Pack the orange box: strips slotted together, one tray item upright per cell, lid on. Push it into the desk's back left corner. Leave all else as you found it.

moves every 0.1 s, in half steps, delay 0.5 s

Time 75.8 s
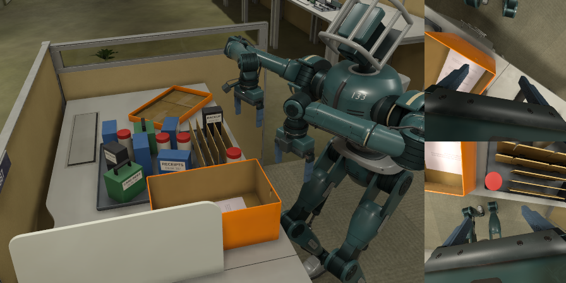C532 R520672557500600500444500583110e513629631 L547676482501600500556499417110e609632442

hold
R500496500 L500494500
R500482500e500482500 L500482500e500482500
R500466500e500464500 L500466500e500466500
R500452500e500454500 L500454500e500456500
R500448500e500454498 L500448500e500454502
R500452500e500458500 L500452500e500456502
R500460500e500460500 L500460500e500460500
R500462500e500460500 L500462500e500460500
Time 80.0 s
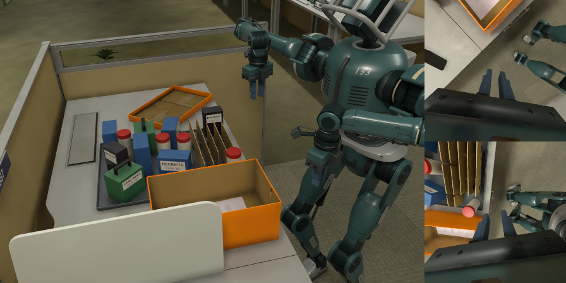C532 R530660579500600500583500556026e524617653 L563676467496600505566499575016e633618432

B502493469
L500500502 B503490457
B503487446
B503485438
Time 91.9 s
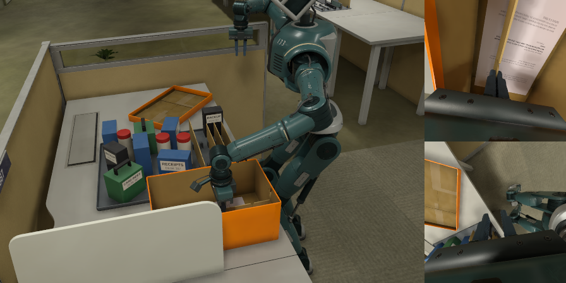C532 R522660695500600500600500495026e562617758 L494715480501600500478500598002e562632492

hold
hold
hold
hold
L500466500
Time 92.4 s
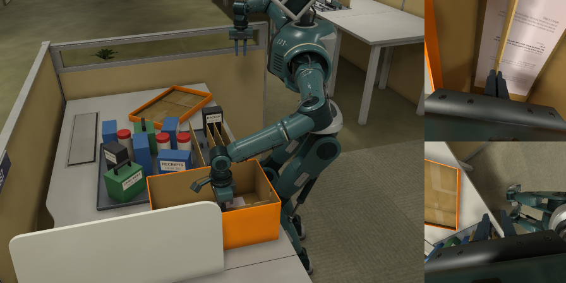C532 R522660695500600500600500495026e562617758 L494716480501600500478500598006e562632492

L500432502
L498414510500504500500
L494414523500508500500
L489422547500518500500
L483438572500526500500
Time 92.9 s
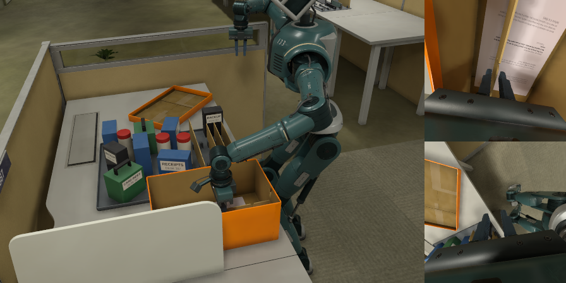C532 R522660695500600500600500495026e562617758 L494715480501600500478500598017e563632492

L477464593500534500500
L474484609500542500500
L474498615500546500500
L474500615500546500500
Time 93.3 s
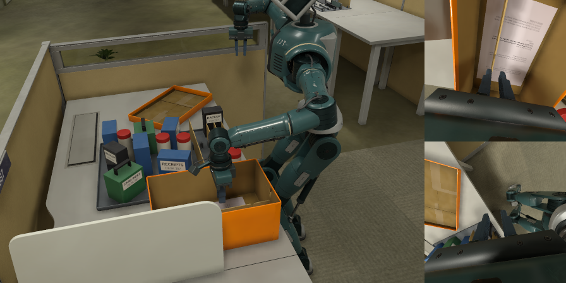C532 R522660695500600500600500495026e562617758 L493697484501600500482500598017e567631491

Re502500500 L475500613500546500500e440490510
L473500613500546500500
L473498613502546500500
L474502615502546499500
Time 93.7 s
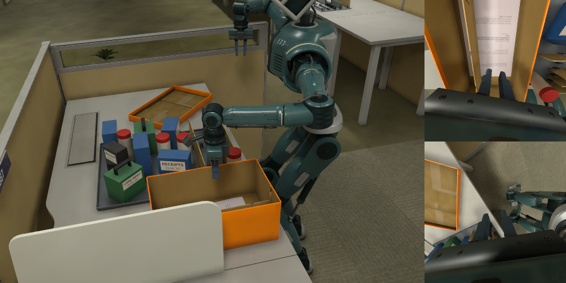C532 R522660695500600500600500495026e562617758 L488690505500600499510501599017e561630492

L474502615500546500500
L474500615500548500500
L474500615500548500500e414488551
L473500613502546500500e416488558
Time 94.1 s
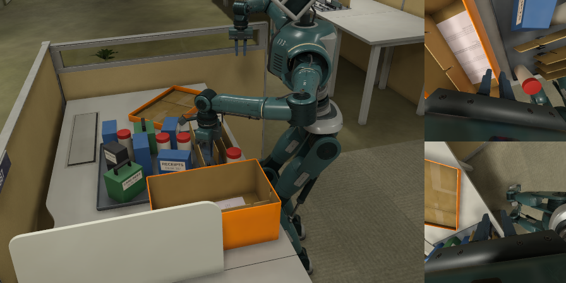C532 R522660695500600500600500495026e562617758 L483690526500600499539501592017e551629494

L473500613502544500500e421492563
L475502613500544500500
L473500613500544502500
L476502607501540502500
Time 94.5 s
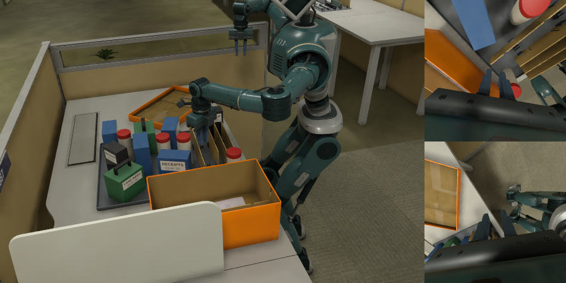C532 R522660695500600500600500495026e562617758 L477690554500600499572501569017e528627504

L482512584502530500500
L487518554500520500500
L492514525500510500500
L498506508
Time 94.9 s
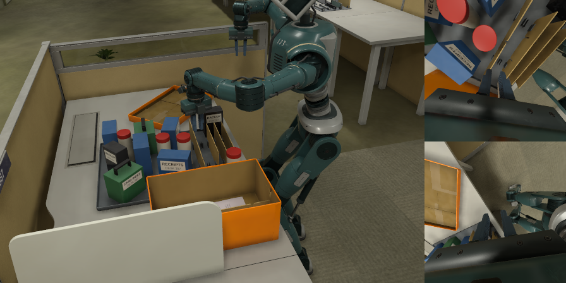C532 R522660695500600500600500495026e562617758 L471690579500600499591501541017e511626520

hold
L500500500
hold
hold
